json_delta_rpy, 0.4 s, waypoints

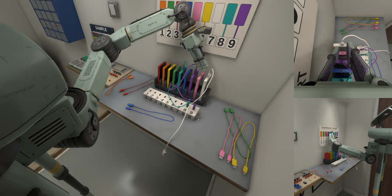R 789 -181 220, 1 -58 -81, -100 -1 0, 21. Base. Camera 168 -330 534, 58 47 -66, 60 -80 -4

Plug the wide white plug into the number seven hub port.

{"arm": {"position": {"x": -41.4, "y": 12.5, "z": 33.5}, "rotation": {"roll": 11.2, "pitch": 0.2, "yaw": -7.9}}, "base": {"forward": -0.1, "left": 0.0, "turn_left": 0.0}}
